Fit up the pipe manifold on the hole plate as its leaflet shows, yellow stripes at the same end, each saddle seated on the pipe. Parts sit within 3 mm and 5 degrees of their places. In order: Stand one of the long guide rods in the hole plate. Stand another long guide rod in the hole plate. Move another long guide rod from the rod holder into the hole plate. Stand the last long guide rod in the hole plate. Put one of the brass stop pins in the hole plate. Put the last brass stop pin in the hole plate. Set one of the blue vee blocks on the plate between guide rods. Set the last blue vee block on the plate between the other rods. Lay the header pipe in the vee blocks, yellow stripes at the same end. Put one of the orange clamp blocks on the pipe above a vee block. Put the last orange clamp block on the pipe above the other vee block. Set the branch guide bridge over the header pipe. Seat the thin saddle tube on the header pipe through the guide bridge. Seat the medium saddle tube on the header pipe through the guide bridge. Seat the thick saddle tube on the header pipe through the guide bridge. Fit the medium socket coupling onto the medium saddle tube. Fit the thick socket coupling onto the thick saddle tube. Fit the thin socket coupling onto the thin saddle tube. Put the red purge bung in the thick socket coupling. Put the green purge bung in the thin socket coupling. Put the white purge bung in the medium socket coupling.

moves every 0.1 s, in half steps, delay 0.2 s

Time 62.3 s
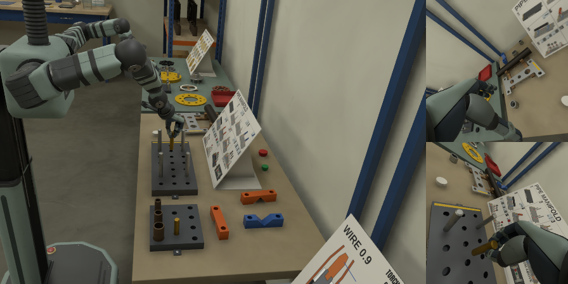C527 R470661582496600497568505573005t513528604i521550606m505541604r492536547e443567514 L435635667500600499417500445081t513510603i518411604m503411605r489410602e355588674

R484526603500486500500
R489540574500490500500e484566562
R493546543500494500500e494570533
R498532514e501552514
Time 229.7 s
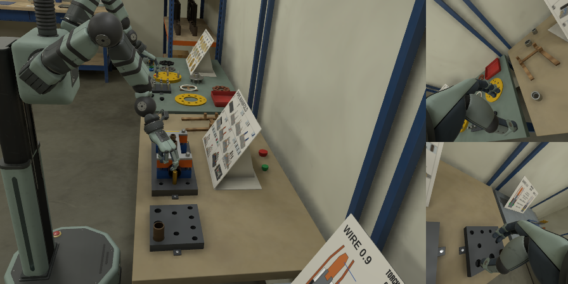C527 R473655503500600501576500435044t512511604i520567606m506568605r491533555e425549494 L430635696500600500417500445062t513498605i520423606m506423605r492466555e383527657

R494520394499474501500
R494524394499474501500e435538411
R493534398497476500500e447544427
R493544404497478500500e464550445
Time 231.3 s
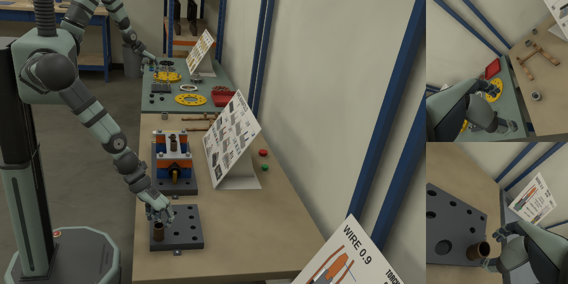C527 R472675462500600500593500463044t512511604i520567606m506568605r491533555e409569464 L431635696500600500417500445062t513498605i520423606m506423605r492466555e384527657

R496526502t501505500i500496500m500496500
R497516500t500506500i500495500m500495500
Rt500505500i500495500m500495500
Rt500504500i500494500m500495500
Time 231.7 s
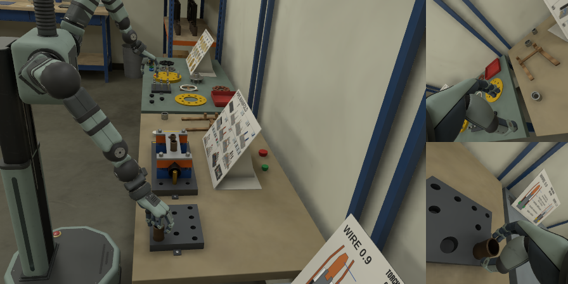C527 R472681462500600500593500463039t513514604i520565606m506566605r491533555e411573464 L431635696500600500417500445062t513498605i520423606m506423605r492466555e384527657

R497498503t500504500i500494500m500495500
Rt500504500i500494500m500495500
Rt500499500i500499499m500495500
Rt500502500i500497499m500499500
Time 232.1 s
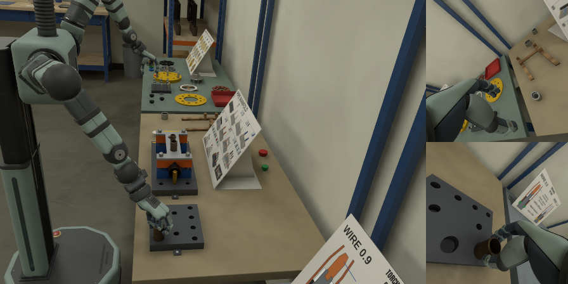C527 R472681462500600500593500463029t513517605i520559606m505559605r491533555e411573464 L430635696500600500417500445062t513498605i520423606m506423605r492466555e383527657

Rt500508499i499495499m500499499
Rt501513498i499494499m500498499r500500498
Rt501510498
R497498500t501508498r500500497
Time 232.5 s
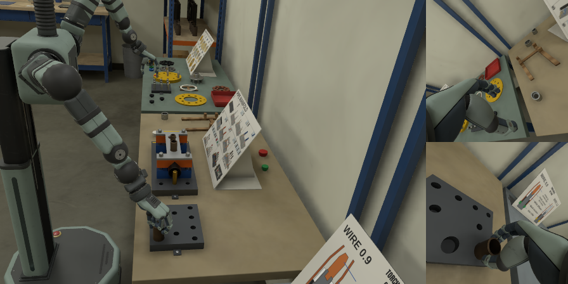C527 R472681462500600500593500463028t512518605i520559606m506559605r491533554e411573464 L431635696500600500417500445062t513498605i520423606m506423605r492466555e383527657

hold
R496496504r500500498
Rr500500498
hold
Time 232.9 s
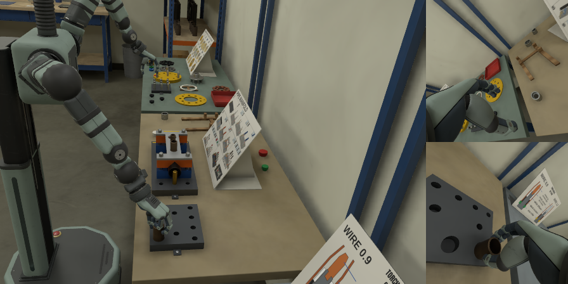C527 R472681463500600500593500463028t512518604i520559606m506559605r491533551e411573464 L431635696500600500417500445062t513498605i520423606m506423605r492466555e383527657

Rr500501498
hold
hold
R496484502r500501499
R497468500
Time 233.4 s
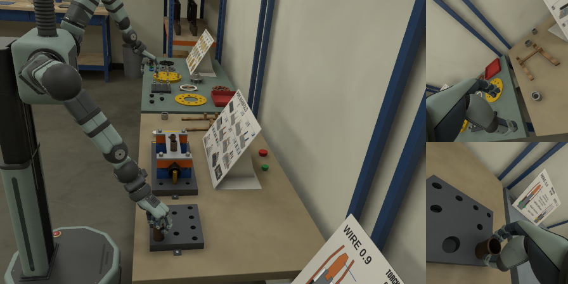C527 R472681463500600500593500463028t512518604i520559606m506559605r491534549e411573464 L431635696500600500417500445062t513498605i520423606m506423605r492466555e383527657

R499452501
R497444503
R499456501
R499480501501500501500t501510498i499493499m500496499r500501499
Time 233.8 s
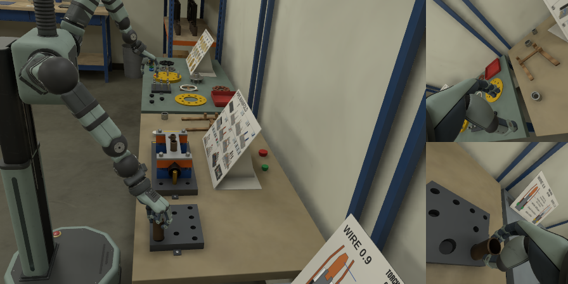C527 R472673463500600500593500463028t512518604i520559606m506559605r491535548e408567464 L431635696500600500417500445062t513498605i520423606m506423605r492466555e383527657

Rt501511498
Rt502512497i499492498m499495498
R497498500
hold
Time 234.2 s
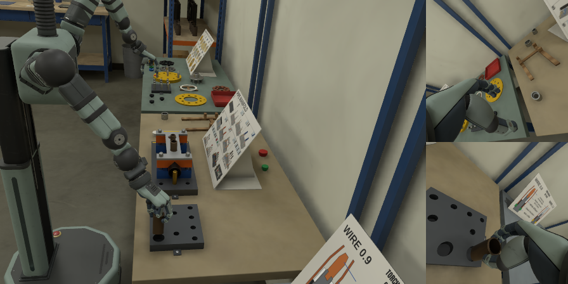C527 R472671463499600501593501463028t512518604i520559606m505558605r491536547e408565465 L431635696500600500417500445062t513498605i520423606m506423605r492466555e383527657

R496484504t501512498m500496499
R498458509e487474505
R498434526e484454512
R498420550500500497500
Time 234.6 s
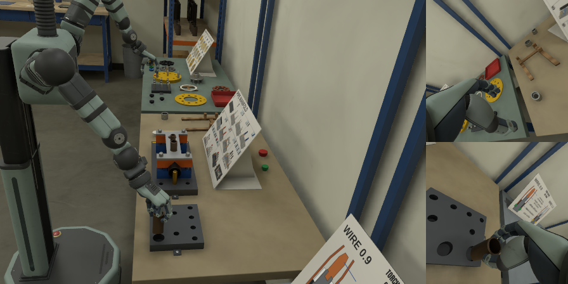C527 R472666464500600501593501463027t513518604i520559606m505558605r491536547e406563465 L431635696500600500417500445062t513498605i520423606m506423605r492466555e383527657

R497424574500500497500
R495440594501500499500
R496458605501500499500
R496470611501500496500
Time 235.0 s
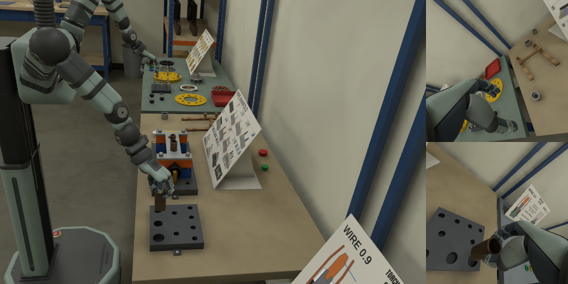C527 R471653479501600501593500463027t513518605i520559606m505558605r491536547e405551471 L430635696500600500417500445062t513498605i520423606m506423605r492466555e384527657

R496476611
R496478611503500497500
R496478613503500497500
R496480611503500497500
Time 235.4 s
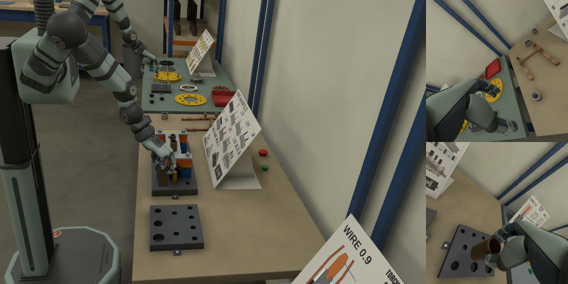C527 R471648499503600502593498463027t513518605i520559606m505558605r491536547e413544484 L431635696500600500417500445062t513498605i520423606m506423605r492466555e384527657

R496480611503500497500
R495478612
R495478612503502497500e523484605
R495478609503502497500
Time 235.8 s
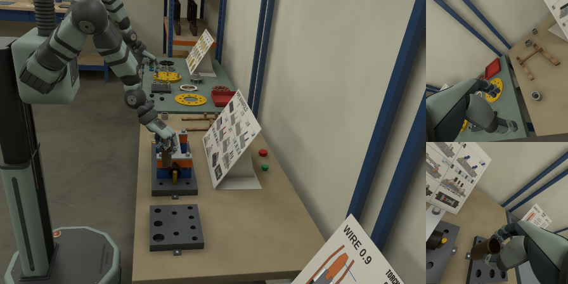C527 R470645522505600503593496463027t513518605i520559606m505558605r491536547e421538506 L431635696500600500417500445062t513498605i520423606m506423605r492466555e384527657

R495478609503500497500
R495478609503500497500
R495480609503500497500
R496480608501500496500
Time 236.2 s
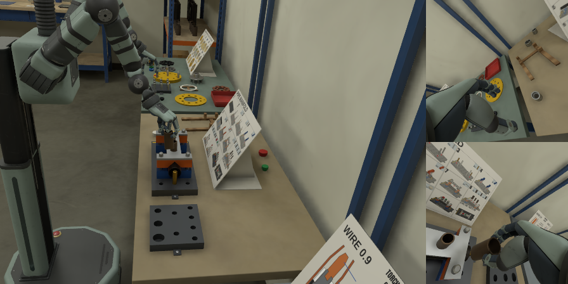C527 R469640545507600504593495463027t513518605i520559606m505558605r491536547e422536526 L431635696500600500417500445062t513498605i520423606m506423605r492466555e383527657

R495482609
R495488609503500497500
R496504605503500497500
R497528595503500497500e516550572
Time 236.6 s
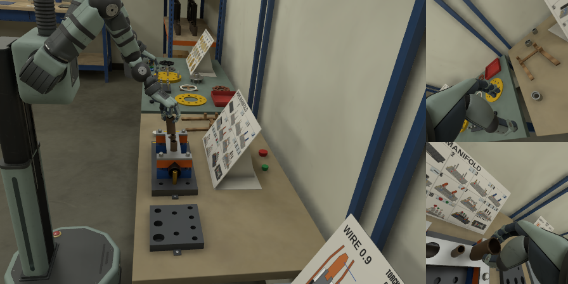C527 R469637568509599504592493462027t513518605i520559606m505558605r491536547e419537545 L430635696500600500417500445062t513498605i520423606m506423605r492466555e383527657

R496550572e537570551
R497560541501500499500e551576525
R499550513e543562510
R499526499e523534502
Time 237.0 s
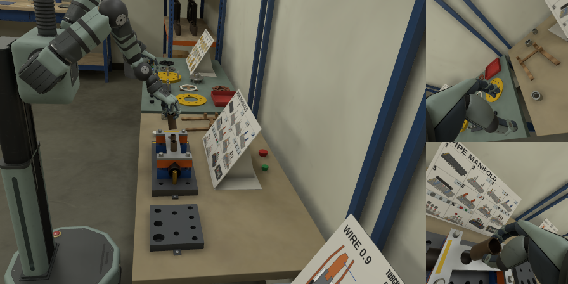C527 R468646584510599505592492462027t513518605i520559606m505558605r491536547e424548555 L430635696500600500417500445062t513498605i520423606m506423605r492466555e383527657

Re507512501
hold
hold
R499498499
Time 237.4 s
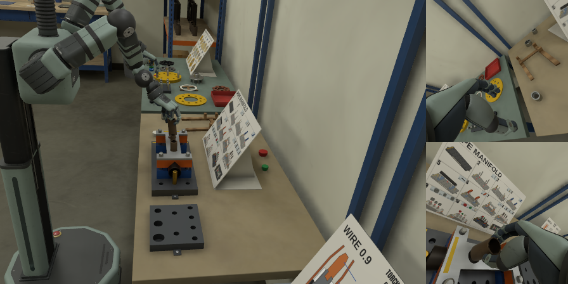C527 R468650585511599505592492462027t513518605i520559606m505558605r491536547e427552555 L430635696500600500417500445062t513498605i520423606m506423605r492466555e383527657

hold
hold
hold
R497498494
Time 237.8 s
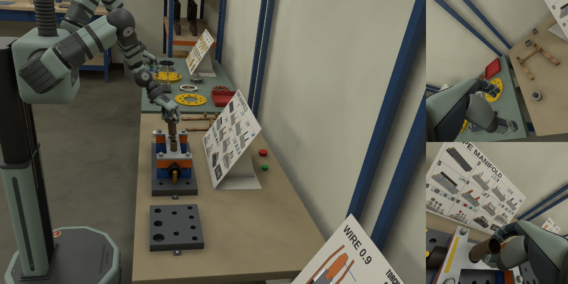C527 R468650585511599505592492462027t513518605i520559606m505558605r491536547e427552555 L431635696500600500417500445062t513498605i520423606m506423605r492466555e383527657

R498498493
hold
hold
hold
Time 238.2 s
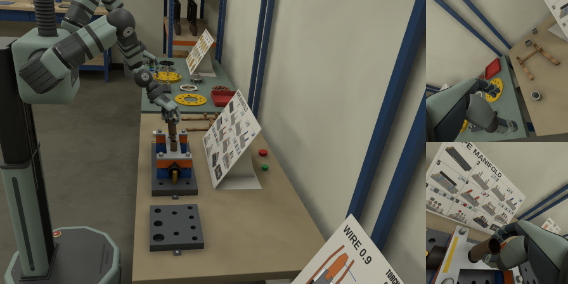C527 R468650584511599505592492462027t513518605i520559606m505558605r491536547e427552555 L430635696500600500417500445062t513498605i520423606m506423605r492466555e383527657

R499500499t500512497m501497499
R499504499
R498508496499502501500
R498510496
R496508496499500501500
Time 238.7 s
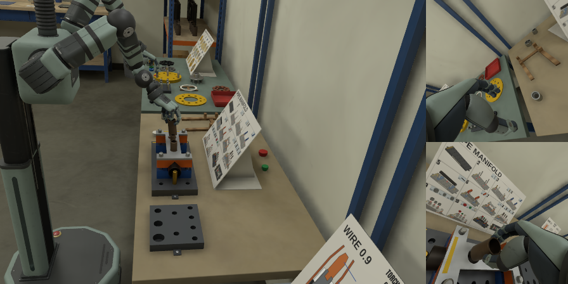C527 R469651584511599505592492462027t511519604i520559606m506558605r491536547e428553555 L430635696500600500417500445062t513498605i520423606m506423605r492466555e383527657

R493506496e510512495
R493506496e512514492
R497508497500500506500e514516491
R504508498499500507500t503512498e514514488
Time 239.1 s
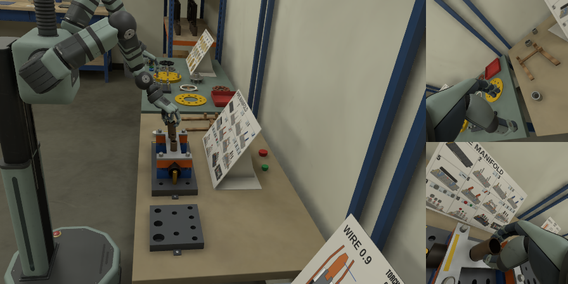C527 R468653584509599504592493462027t511519604i520559606m506558605r491536547e429555555 L430635696500600500417500445062t513498605i520423606m506423605r492466555e383527657

R507508498499500510500e514514488
R506508497499500510500
R504506498499500507500
R501508499
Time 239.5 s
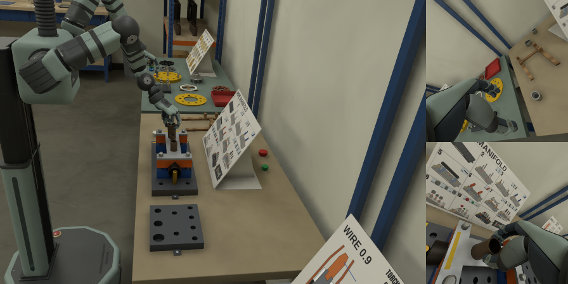C527 R469655584504600503592498462027t512518604i520559606m506558605r491536547e432558553 L431635696500600500417500445062t513498605i520423606m506423605r492466555e383527657

R500510497500500503500
R500510497
R500510497
R499510499
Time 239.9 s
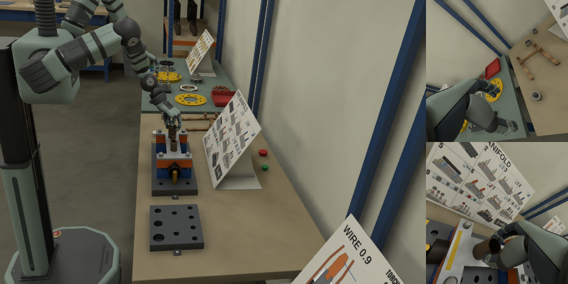C527 R469657584500600503592501462027t513519605i520559606m506558605r491536547e433559553 L430635696500600500417500445062t513498605i520423606m506423605r492466555e383527657

R499510499
R499510499
R500508497
R498504496
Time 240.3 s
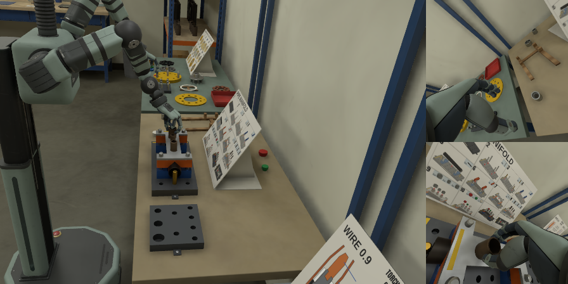C527 R470660584500600503592501462027t513518605i520559606m506558605r491536547e433561554 L430635696500600500417500445062t513498605i520423606m506423605r492466555e383527657

hold
R497498497
hold
hold
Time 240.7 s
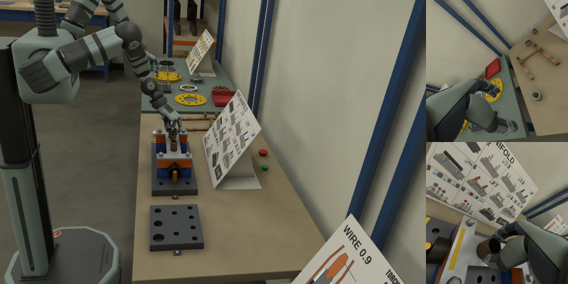C527 R470660584500600503592501462027t513518605i520559606m506558605r491536547e433562554 L430635696500600500417500445062t513498605i520423606m506423605r492466555e383527657

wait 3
Rt501506499i499496499m500498499 Lt500497500i500502500m500503500
Rt501500500i500499500m500499500 Lt500495500i500504500m500505500
Rt500499500i500501500m500501500 Lm500505500
Lt500495500i500504500m500504500
Rt500499500i500501500m500502500 Lt499500500i500499500m500501500
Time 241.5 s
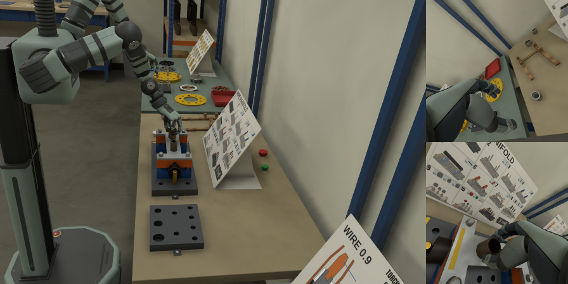C527 R470660584500600503592501462030t513517605i520560606m506558605r491536547e433561554 L430635696500600500417500445054t513494605i520427606m506428605r492466555e383527657

Ri500501500 Lt500492500i499503500m500504499r500500499
Rt500495500i500505500m500505500 Lt500499500i500501500m500501500r500500501
Ri500506500m500505500r500499504 Lt500497500i500501500m500502500r500500501
Rt500497500m500504500 Lt500502500i500501500m500499500
Ri500502500r500499505
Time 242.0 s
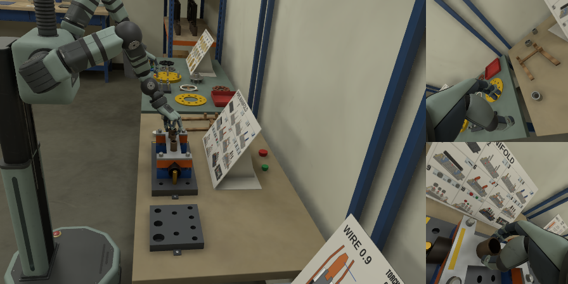C527 R470660584500600503592501462039t513513605i520564606m506564605r491536548e433561554 L430635696500600500417500445047t513489605i520429606m506431605r492466556e383527657

Rr500499504 Lr500500499
Rt500501500r500499504 Li500501500
R500484497 L500504497500504500500
R500458497 L506516497500514500500
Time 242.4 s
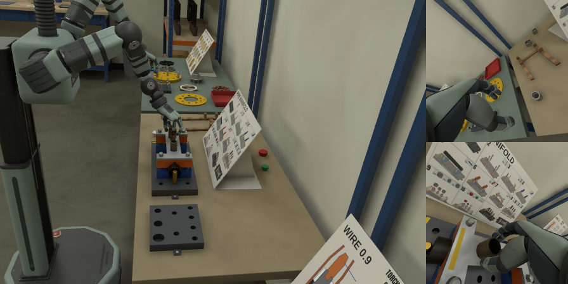C527 R470660584500600503592501462041t513512605i520566606m506565605r491534554e433561554 L430635696500600500417500445048t513491605i520430606m506430605r492466556e383527657

R497434486 L511530497500524500500
R494424468 L515542498500532500500
R493434442499498501500 L518548498501534499500
R492450417 L520550496501536499500
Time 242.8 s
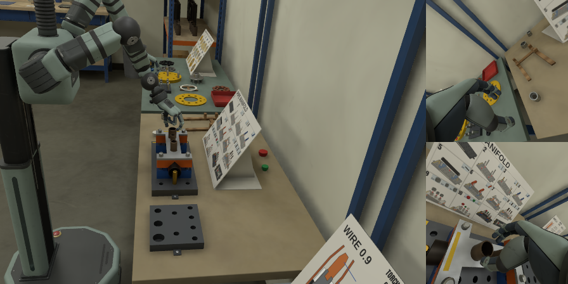C527 R469649581501600503592501462040t513513605i520566606m506565605r491534555e431553549 L433641696500600500409500458048t513491605i520430606m506430605r492466555e385532664

R490470398500498500500 L520548494500538500500
R491480391500496500500 L520546494500538500500
R490486390e494482400 L520548496500536500500
R489490394499498501500e492490400 L518548498500536500500
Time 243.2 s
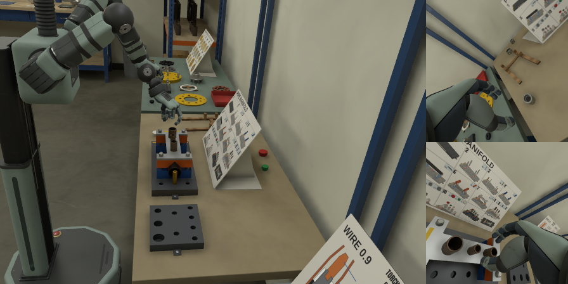C527 R468642565501600503593501464040t513513605i520566606m506565605r491534555e429544531 L437650696500600500402500481048t513491605i520430606m506430605r492466555e389541674

R488492391497498500500 L520550496500536500500
R491490391497496500500 L520548496500536500500
R491490391 L520548496500536500500
R490490390500498500500 L520548496500536497500
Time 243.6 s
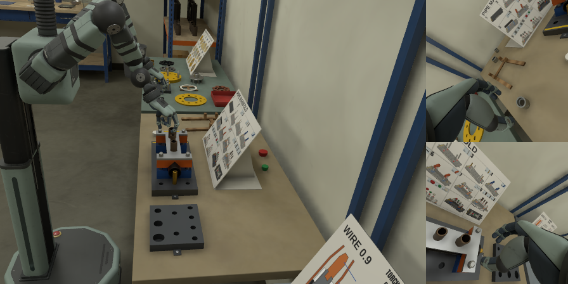C527 R467640543500600502594500466040t513513605i520566606m506565605r491534555e425542509 L441661696500600500400500506048t513491605i520430606m506430605r492466555e394553681

R488490389499498499500e447522378 L520548496500536497500
R488490391497496500500 L518548495500536500500
R488490389 L518548495500538500500
R490490390499498501500 L520548496500536500500
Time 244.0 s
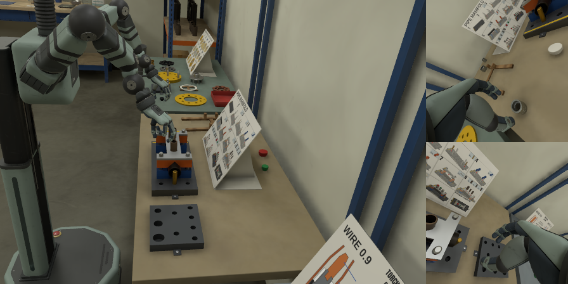C527 R465638521500600501595500468040t513513605i520566606m506565605r491534555e414545483 L446672695500600500405500532048t513491605i520430606m506430605r492466555e398566685

R490492404500498500500 L514542499500530500500
R491496427499498499500 L508526500500520500500
R491496442497498500500e455554451 L504516498501512499500
R494494451497498500500e464586448 L504514498501510499500
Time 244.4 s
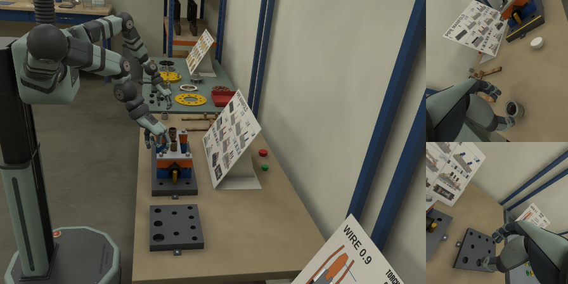C527 R464636499500600501595500470040t513513605i520566606m506565605r491534555e398556464 L450681695499600500416499555048t513491605i520430606m506430605r492466555e402578686

R494494451499498501500e469630445 L504510498500508500500
R493496442e476646459
R492498447
R495500471
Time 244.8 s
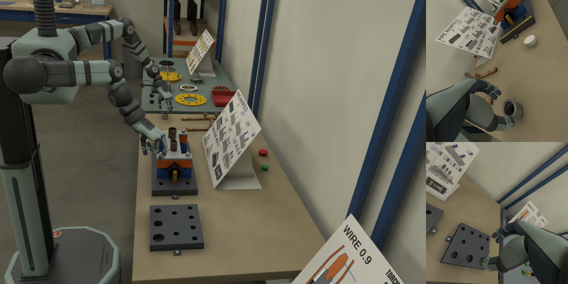C527 R463635490500600500596500472040t513513605i520566606m506565605r491534555e391581454 L451684695500600500420499559048t513491605i520430606m506430605r492466555e402582686

hold
hold
hold
hold
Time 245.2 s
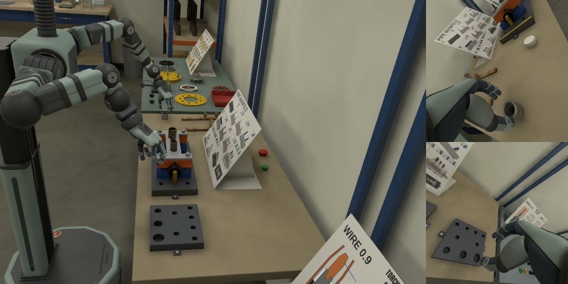C527 R463635485500600500596500471040t513513605i520566606m506565605r491534555e389587453 L451683695500600500419499559048t513491605i520430606m506430605r492466555e402581686

hold
L500498497
R496498499500498500500
hold
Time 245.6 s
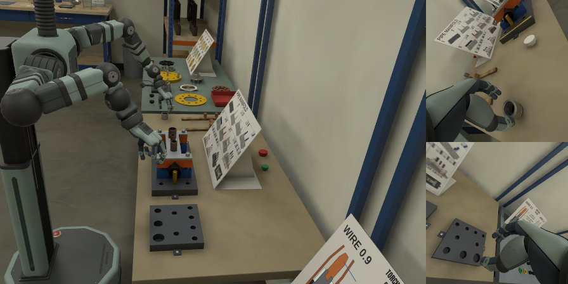C527 R463635485500600500596500471040t513513605i520566606m506565605r491534555e390587453 L451684695500600500419499559048t513491605i520430606m506430605r492466555e402581686

hold
hold
L496514502499502499500
L496528504
